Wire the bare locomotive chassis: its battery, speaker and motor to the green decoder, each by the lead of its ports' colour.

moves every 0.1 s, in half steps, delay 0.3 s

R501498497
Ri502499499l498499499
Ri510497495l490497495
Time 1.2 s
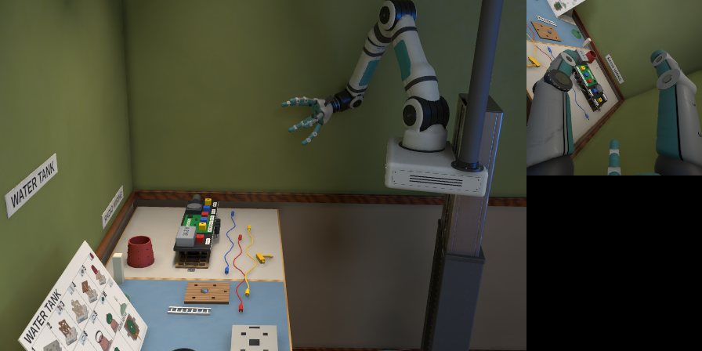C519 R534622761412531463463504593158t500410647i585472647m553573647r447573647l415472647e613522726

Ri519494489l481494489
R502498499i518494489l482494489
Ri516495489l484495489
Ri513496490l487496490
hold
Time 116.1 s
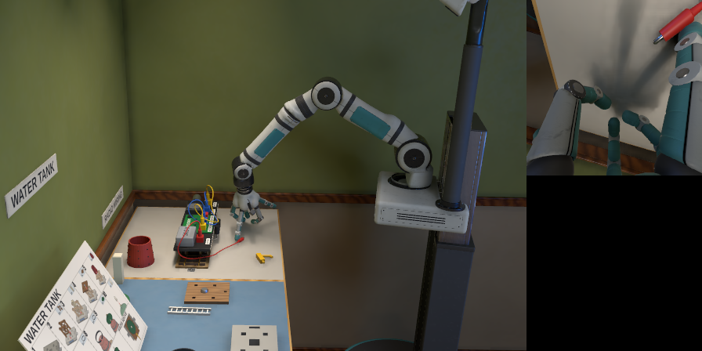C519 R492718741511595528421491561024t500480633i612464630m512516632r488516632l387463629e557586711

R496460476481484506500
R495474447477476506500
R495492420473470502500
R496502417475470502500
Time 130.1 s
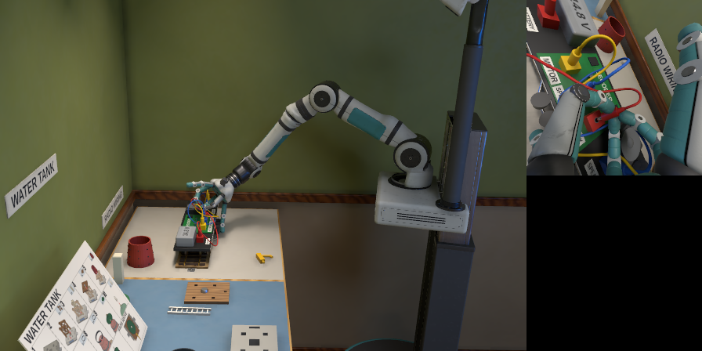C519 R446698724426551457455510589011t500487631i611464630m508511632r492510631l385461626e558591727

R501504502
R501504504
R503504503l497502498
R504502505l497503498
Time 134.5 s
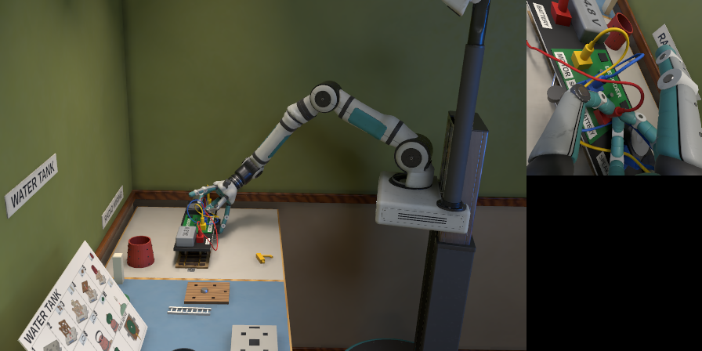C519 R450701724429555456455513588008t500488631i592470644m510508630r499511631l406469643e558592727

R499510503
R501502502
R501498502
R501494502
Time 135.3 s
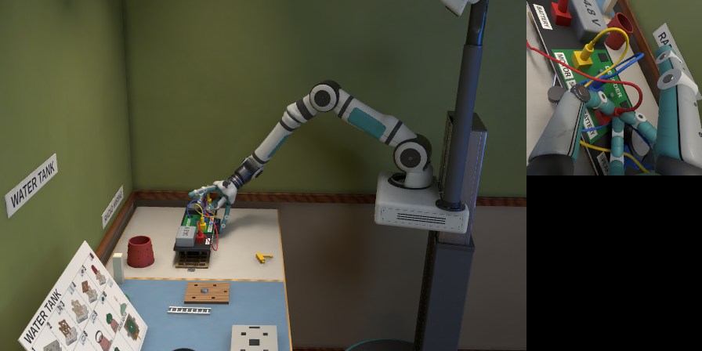C519 R450701724429555456455513588008t500488631i591471645m510509631r499512632l407469643e558591727

Rl483494488
Rm486485484r506481482l486495489
Rt500519482
Rl498500498
hold
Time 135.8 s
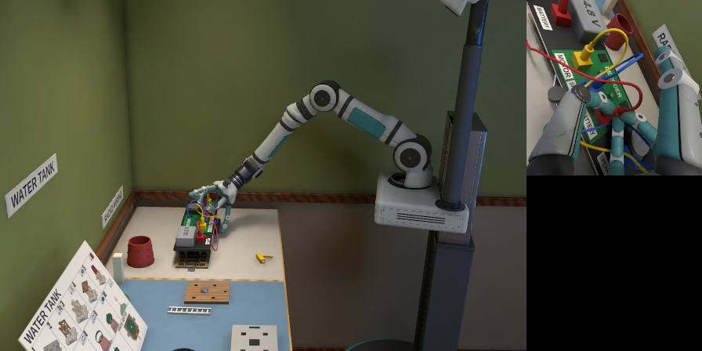C519 R450701724429555455455514588008t500489631i590471645m509509631r499512632l396465636e558591727

Rl501501501
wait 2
R501496502499504503500
R501496502499508503500
R501496502498514501500
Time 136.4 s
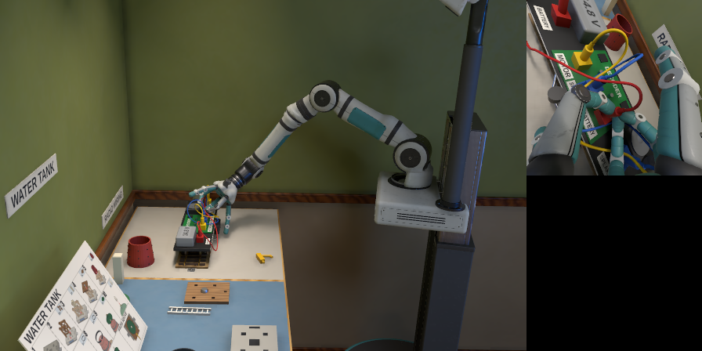C519 R450701724429554455455514588008t500488631i590471645m509509631r499512632l389464631e558591727

R501496502498516501500
R501496502500514500500
R501498502500512500500
hold
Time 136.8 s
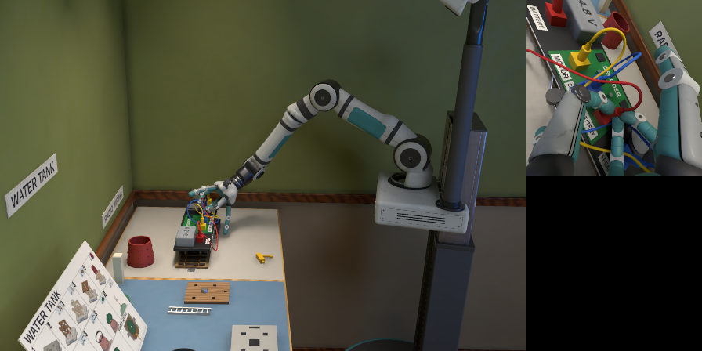C519 R450701724426554459460514591008t500488631i590471645m509509631r498512632l390464631e558590726

R501502502
R501506502
R501510504
R501514504
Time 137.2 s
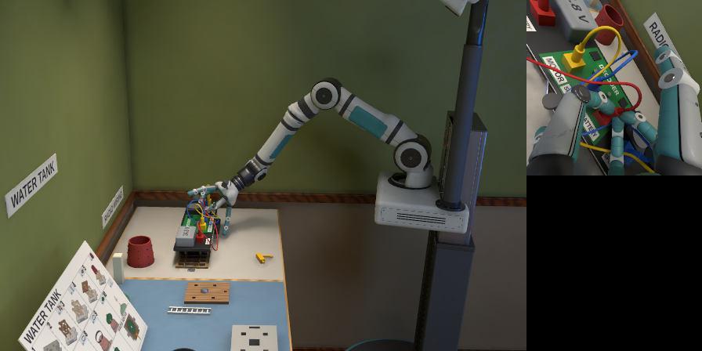C519 R450701724423554465467514593008t500488631i590471645m509509631r498512632l390464631e559588725

R501518504
R501518504
R501518504
R501518504
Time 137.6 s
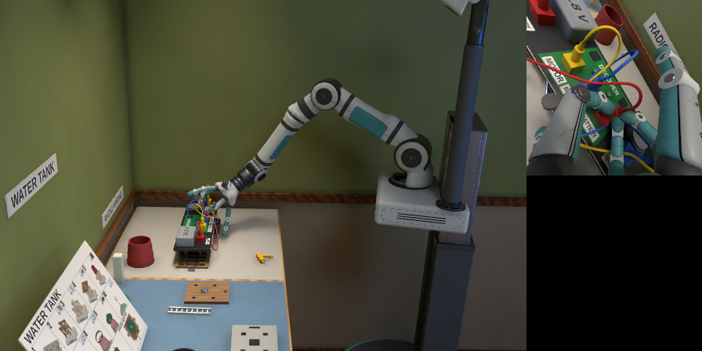C519 R449701724423553465467514593008t500488631i590471645m509509631r499511632l390464631e558589725

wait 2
R501508504
R501500502
R500496500
R500494500
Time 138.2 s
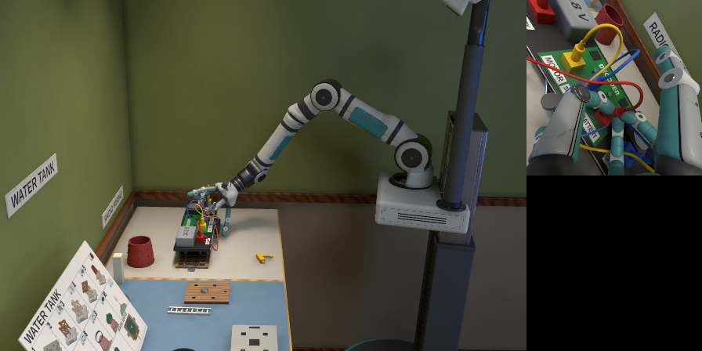C519 R449702724423553465467514593008t500488630i590471645m510509630r499511631l390464631e558590725

hold
hold
Rt500494503i523493484m501505503r493504501l498500498
R501496502t500492503m502507503r491506501
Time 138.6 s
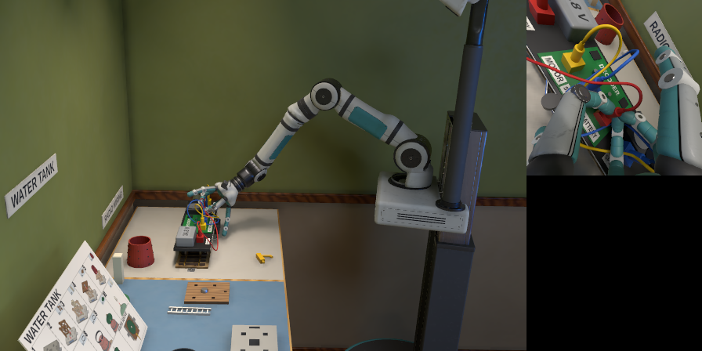C519 R449702724423554465468514594008t500488630i590471645m509509631r498511632l390464631e558589725

R501498502t500491503i519494486m502508503r490506501
Rt500494502m502507502r491504501
Rt500499500r492503502
Rt500502499r492502502
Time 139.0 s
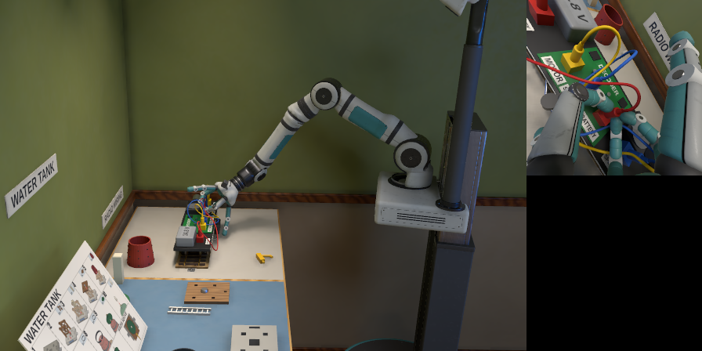C519 R449701724423554465467514593016t500483633i609465633m510513632r493514632l388464630e559589725

Rt500503499m500501500r493501503
Rm500500499r493501503
Rm499499499
Rm499498499r493500504
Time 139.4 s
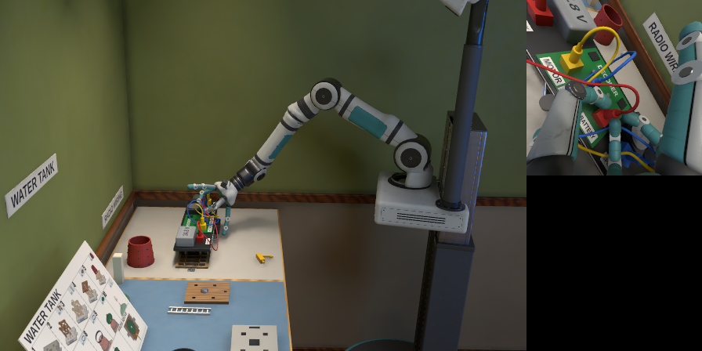C519 R449701724423554465467514594023t500481633i613464629m511517634r490516631l388464629e559589725

hold
R504502501503500501500m499498499
R504500499505500503500r493500504
R506496498508500504500m500499500r494500504
R506496498509500503500m500499500
R506496498507500502500
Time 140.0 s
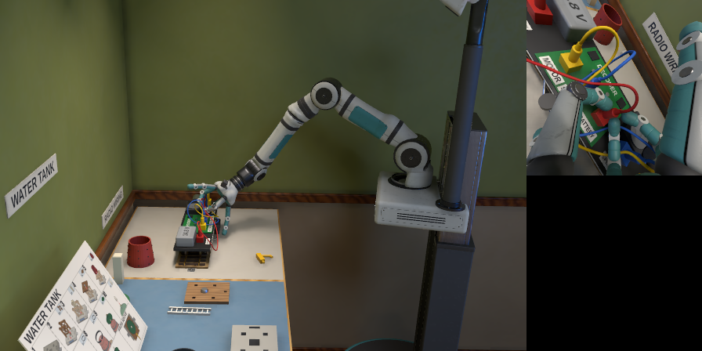C519 R449701725423554466467512594020t500482633i613464629m510515632r489515632l388464629e559588725

R504498499r498500502
Rr499500501
Rr499499500
Rr500499500
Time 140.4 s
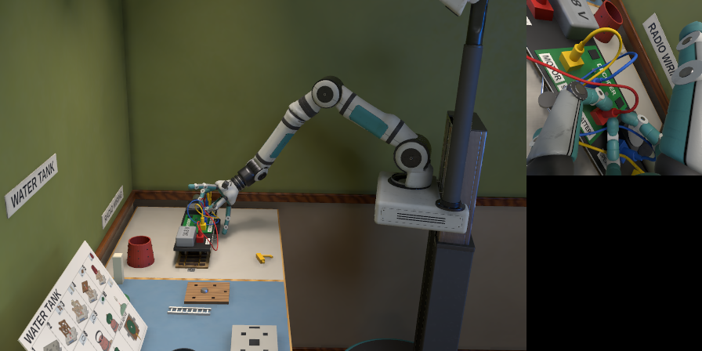C519 R449700724422554469467506594021t500482633i613464629m510514632r486515635l388464629e559587723

Rt500503500m498497500r505496498
Rt500505500m497496500r506495498
Rt500505500r506495498
Rt500505500m497496500r501499499
Rt500499500m499498500
Rt500509493i498500502m495493494r506491493l501500501
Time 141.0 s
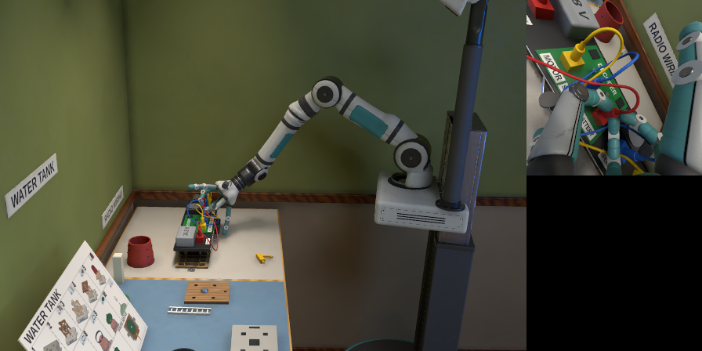C519 R449700724422554469467507594014t500485633i613464629m508512633r490513634l388464629e559587723

Rt500517485i496501504m491487487r511484486l503501503
Rt500523479i494502505m488483481r514480480l505501504
Rt500521480i494502505l506502505
Rt500520481i494502505m489483483l506502505
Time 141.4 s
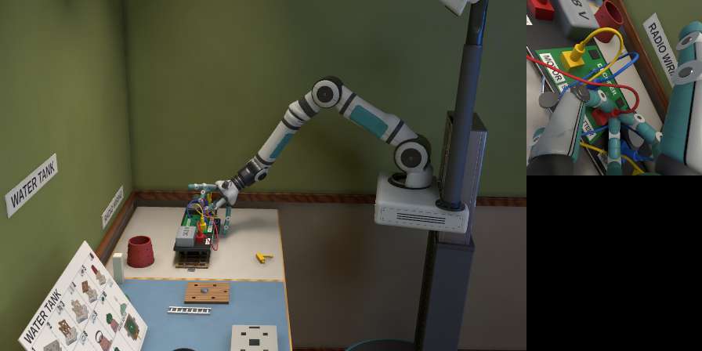C519 R449700724422554469467507594010t500487632i612464630m507510632r492512633l388464629e559587723

Ri494502505l506502505
Ri494502504l506502504
Ri494502504l506502504
Ri494502504l506502504
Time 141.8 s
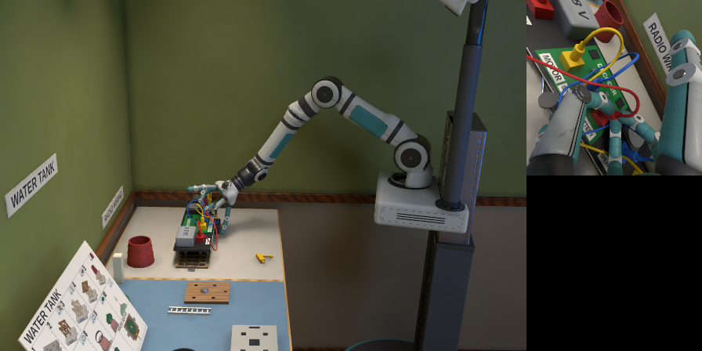C519 R449700724422554469467507594008t500489631i605466635m506510631r494512633l394466635e559587723

Ri493502504l507502504
hold
Ri494502503l507502504
R503494501i494502503
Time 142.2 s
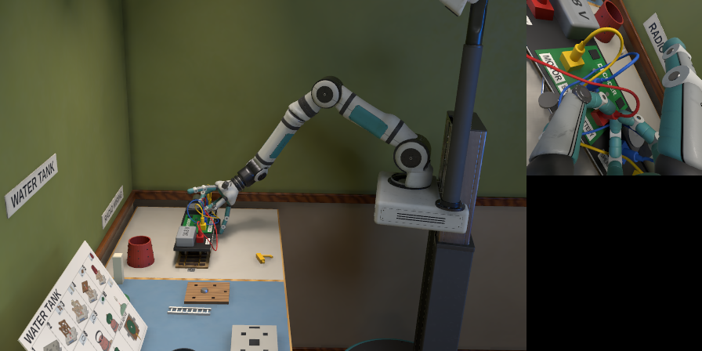C519 R449700724422554469467507594008t500489631i598468640m506510631r494512633l399467638e559587723

hold
R503494501501500502500
hold
hold
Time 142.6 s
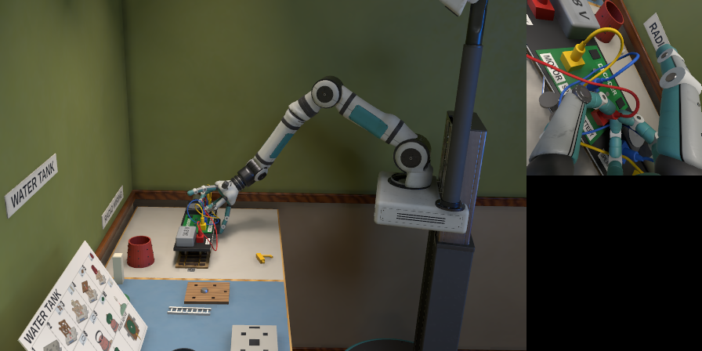C519 R449700724422554469467507594008t500489631i591470644m506510631r494512633l401467639e559587723

R500494500
R498496501
R498498501
R498500501498500501500
R498506501
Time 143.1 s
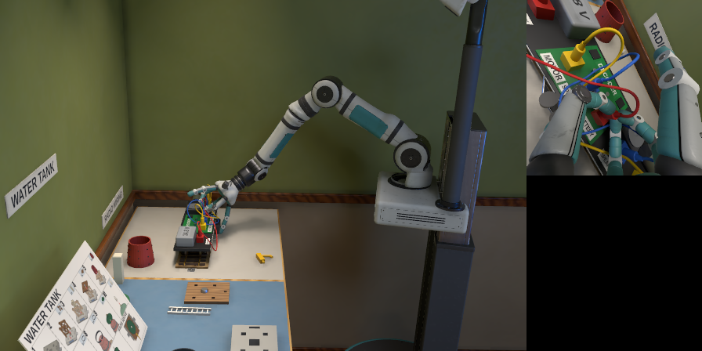C519 R449700724422554469467506594008t500489631i589471645m506510631r494512633l401467639e559587723

R500510500496500501500
R500514500
R498516501498502501500
hold
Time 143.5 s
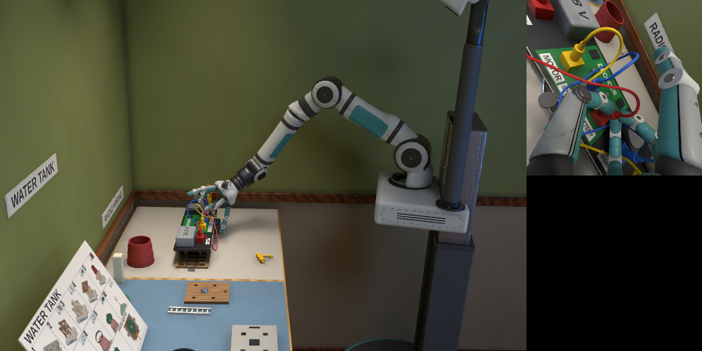C519 R449700724422555468467507594007t500489631i589471645m506510631r494511632l400467638e559587723

R500514500
hold
hold
R500506500
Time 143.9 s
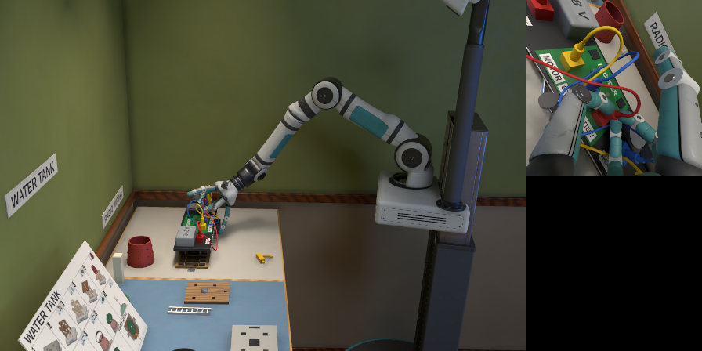C519 R449701724423555468467508594007t500489631i589471645m507509631r495511632l400467638e559588724

R500498500
R500496500
R501494502
R501494502499500503500
hold
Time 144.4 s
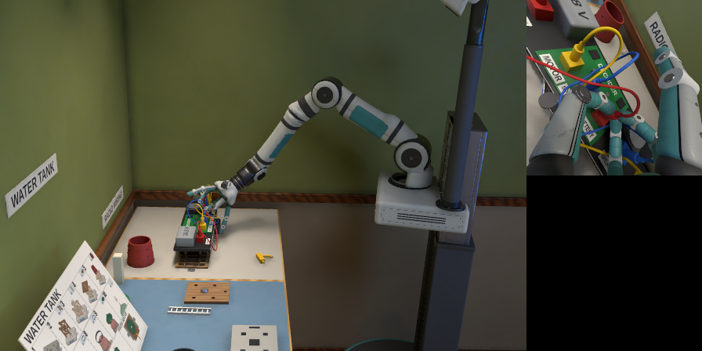C519 R449701724423555468467509594007t500489631i589471645m507510631r495511632l400468639e559587724

hold
R500496500505502503500
R501498497509500503500
R501500497507500502500
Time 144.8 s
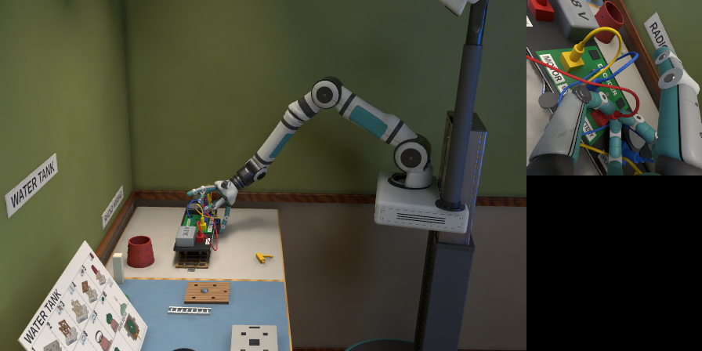C519 R449700724423555468467509594007t500489631i589471645m506510631r494511632l400468639e559587724

R500502500
R500506500
R500510500
R500512500
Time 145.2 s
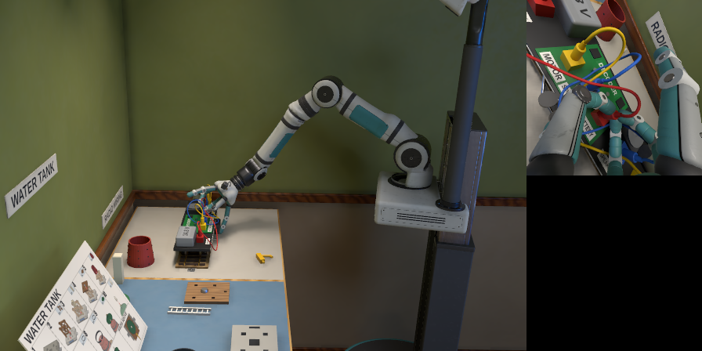C519 R449700724423556470467504594007t500489631i589471645m506510631r495511632l401466639e559586723

R500514500
hold
hold
hold
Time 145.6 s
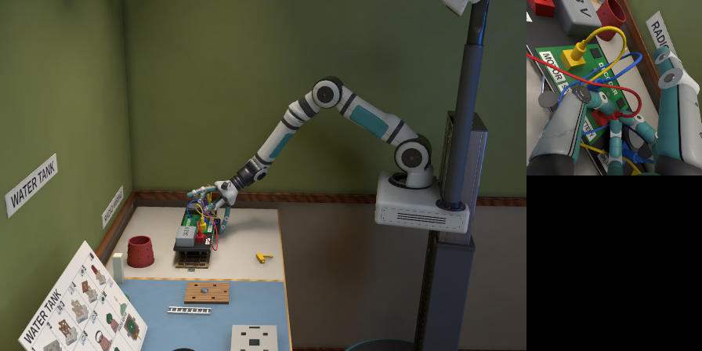C519 R449701724423556470467505594007t500489631i589471645m507510631r495511632l401466639e559587723

R500504500
R501498502
R501494502
R501492502
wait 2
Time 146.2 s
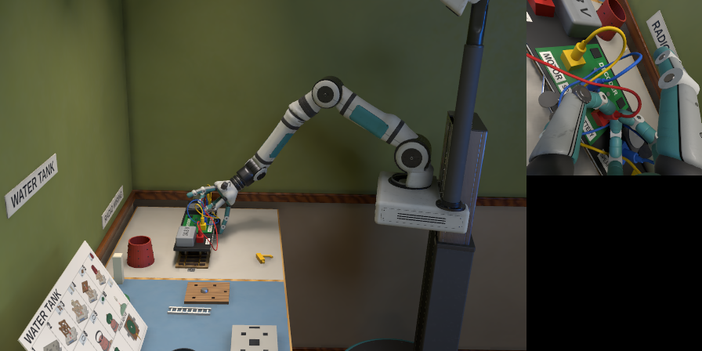C519 R449701724423556470467505594007t500489631i589471645m507510631r495511632l401466639e559587723

Rt500517484i502499499m490485485r509483484l503503502
R500494500t500508493i511496494m496493493r504491492l496500498
Rt500496499i513496492m503503499r497501498l493499496
Rt500491501i517495489m505506501r494505500l489498493
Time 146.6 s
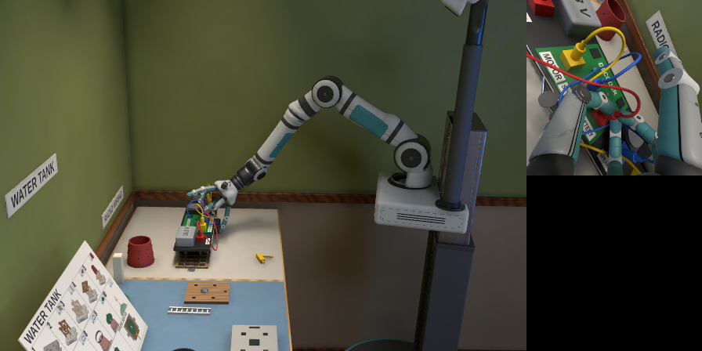C519 R449700724423556470467505594007t500489631i589471645m506510631r494511632l401466639e559586723

R502496499501500502500t500491501i515496489m506507501r494505500l489497491
Rt500493502i512496491m505506502r495505501l493498494
Rt500498501m502502501r498502501
Rl497499497
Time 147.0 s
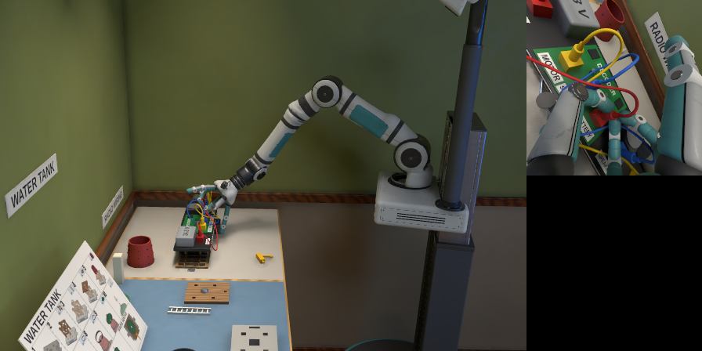C519 R448700724422555470467504594017t500483631i604466636m509513631r490514632l392465634e559586723

Rt500501500r501499500
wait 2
R505496503
R508490504
R512486504
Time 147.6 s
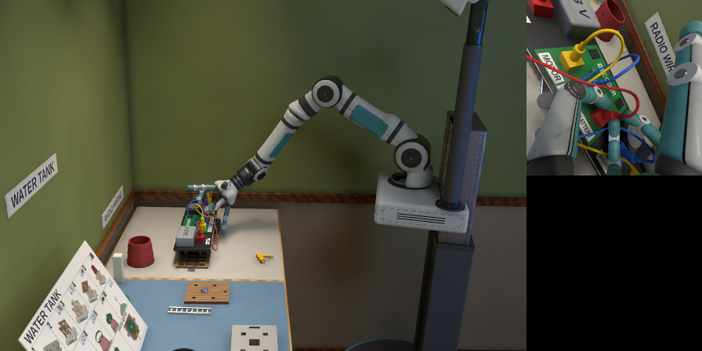C519 R449700724422555471467504594024t500480633i613463629m512516633r488516633l389464631e559586722

R521476508
R533464512501500497500
R546450519502500493500
R560440522503498489500
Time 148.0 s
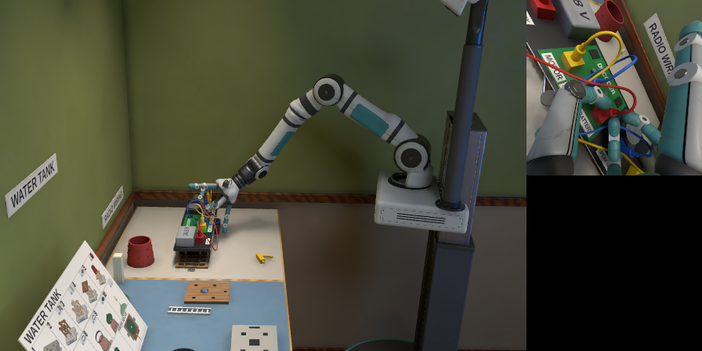C519 R450698725422556471467504594024t500480633i613463629m512516633r488516632l389464631e560585723

R569432526506498485500
R573430524508498485500
R567438524510500484500
R557450519508500487500
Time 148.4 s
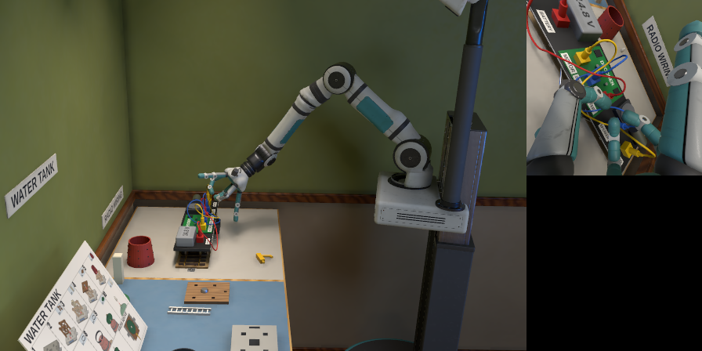C519 R461688729426560471467504594024t500480633i613463629m512516633r488516632l389464631e569574723

R541464516508500491500
R527476510
R516486505503500497500
hold
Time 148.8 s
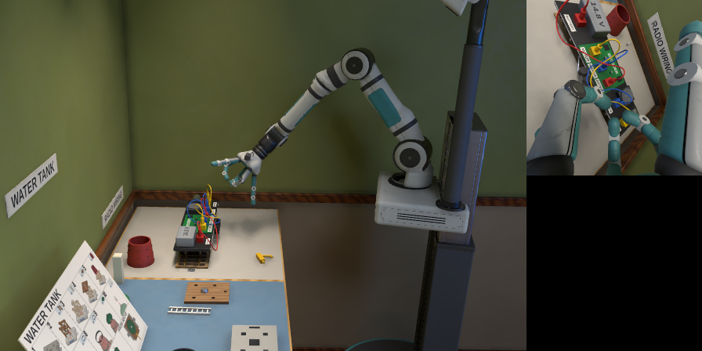C519 R474676733432569475467501594024t500480633i613463629m512516633r488516632l389464631e582562720

hold
hold
hold
hold
